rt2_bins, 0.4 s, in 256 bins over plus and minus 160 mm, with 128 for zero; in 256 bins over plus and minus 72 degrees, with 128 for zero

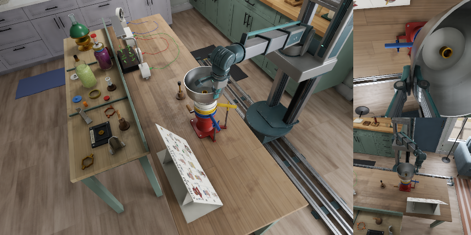R 803 306 368, 0 -15 -99, 0 -99 15, 3. Camera 1167 917 1071, -16 -62 -77, -93 36 -9

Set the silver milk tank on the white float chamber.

0 125 128 116 128 128 128 255
